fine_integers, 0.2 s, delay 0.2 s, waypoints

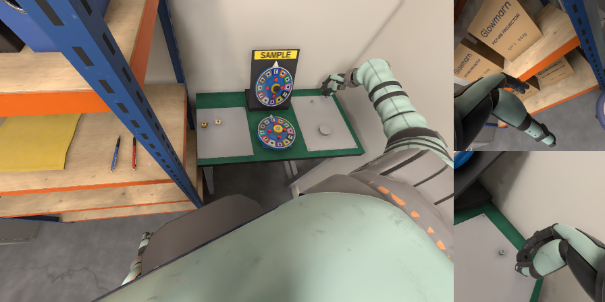R 414 -683 385, 0 -1 -100, 96 -28 0, 21, tips 13 23 104, 20 56 105, 6 56 106. L 177 243 81, 0 0 -100, -100 0 0, 81, tips 13 10 103, 18 -89 104, 3 -90 105. Base. Camera 100 -31 904, 39 -22 -89, -42 -91 4
41432,-68267,38543,25053,18864,-56,2094,1304,2252,10450,2030,5583,10496,556,5629,10555,17702,24323,8117,22196,-22196,-57,8060,1275,1038,10330,1781,-8904,10426,343,-8953,10525,0,0,0

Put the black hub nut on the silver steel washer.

38998,-61628,39543,18475,25419,-14,644,1382,3314,10166,1938,5178,10397,472,5029,10354,17697,24319,8100,22224,-22203,-25,8060,1276,1029,10333,1781,-8899,10428,343,-8947,10526,18,89,11
